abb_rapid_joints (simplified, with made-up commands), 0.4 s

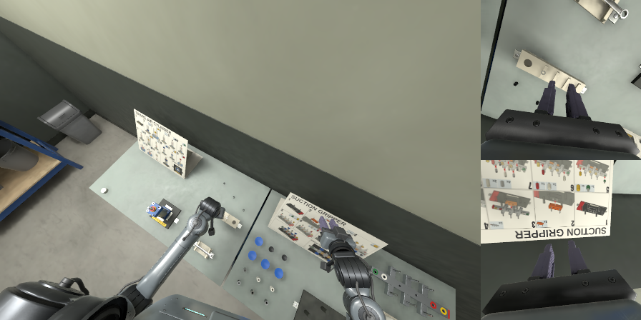R joints -38 12 11 136 -20 -51 26, 363 -300 314, 71 0 -71, 0 100 -1, 30. L joints -19 6 -18 104 3 -84 21, 295 163 113, 0 1 -100, -8 100 1, 24. Torso joints 700. Base. Head 15 64. Camera 220 16 992, 42 11 -90, 26 -97 0
T_ROB_R: MoveAbsJ [-38.4,12.0,11.4,136.2,-20.3,-51.1,26.2], v10, fine, tool0;
T_ROB_R: g_MoveTo 29.7;
T_ROB_L: MoveAbsJ [-19.0,6.4,-17.9,103.6,2.6,-83.7,20.7], v10, fine, tool0;
T_ROB_L: g_MoveTo 23.8;
Set_torso [699.9];
Set_base [0.0,0.0,0.0];
Set_head [15.0,64.0];

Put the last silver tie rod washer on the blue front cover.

T_ROB_R: MoveAbsJ [-38.4,12.0,11.4,136.2,-20.4,-51.0,26.3], v10, fine, tool0;
T_ROB_L: MoveAbsJ [-12.7,6.7,-25.2,91.9,-3.1,-77.5,14.5], v200, fine, tool0;
Set_base [0.1,0.1,0.0];
Set_head [15.1,64.0];
